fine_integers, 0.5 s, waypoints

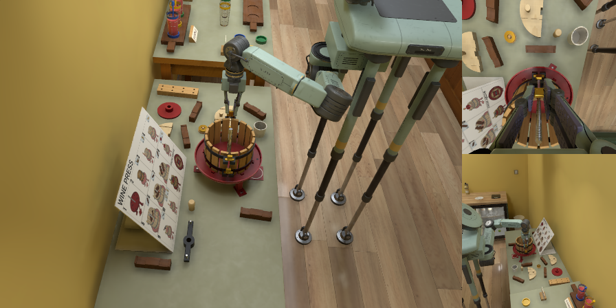R 584 195 230, 0 9 -100, -100 0 0, 17. Base. Camera 623 1274 1180, -3 -67 -74, -100 -2 6
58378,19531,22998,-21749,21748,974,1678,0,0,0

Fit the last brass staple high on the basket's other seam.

58390,19530,22102,-21739,21743,968,5,-25,11,0
